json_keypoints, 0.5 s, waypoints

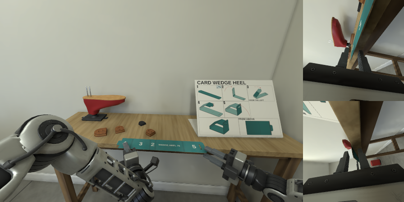R 510 -286 0, 79 61 0, 0 0 -100, 26. L 572 58 0, 95 30 1, 1 0 -100, 26. Base. Camera 133 -10 369, 94 -10 -33, -10 -99 0
{"right": {"points": [414.8, -359.0, -0.1, 510.0, -285.9, 22.6, 510.1, -286.1, -23.2]}, "left": {"points": [457.2, 22.4, -1.0, 571.8, 58.5, -23.3, 571.6, 58.3, 22.6]}, "base": [0.0, 0.0, 0.000]}

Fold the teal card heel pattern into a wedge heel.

{"right": {"points": [415.2, -359.7, 1.2, 510.0, -286.0, 10.6, 510.0, -286.2, -9.4]}, "left": {"points": [457.0, 21.8, 0.2, 571.4, 58.4, -9.8, 571.3, 58.4, 11.1]}, "base": [0.0, -0.1, 0.000]}
